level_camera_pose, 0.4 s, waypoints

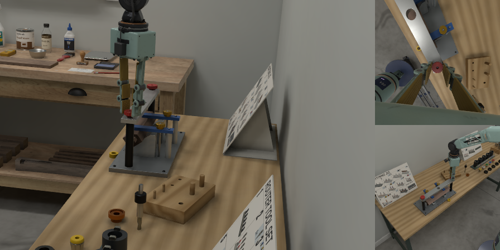R -146 495 1698, 0 100 0, 75 0 -66, 38. Camera 1558, 2 30 95, 100 -6 0
R463624674500600500575500434038

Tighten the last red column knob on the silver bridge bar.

R463624674500600500521500402000
